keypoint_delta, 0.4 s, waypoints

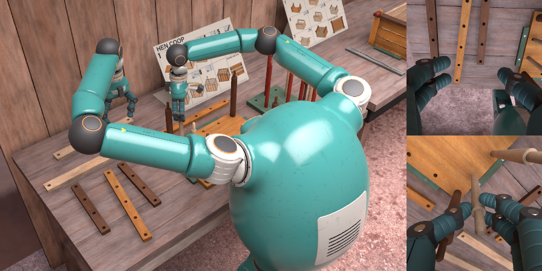R -88 958 1213, 0 100 -4, -9 -4 -99, 5, tips 0 -10 145, 12 14 146, -12 10 146. L -267 855 1075, -1 100 -1, 79 1 62, 56, tips 0 37 146, 12 -36 147, -12 -36 147. Base. Camera 1179, -1 65 76, 100 1 0

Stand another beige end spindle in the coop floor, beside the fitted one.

R500515496500500498501501508t500507497i500493497m500495498 L500500500496500497504500503t500500500i500500500m500500500 B500500500
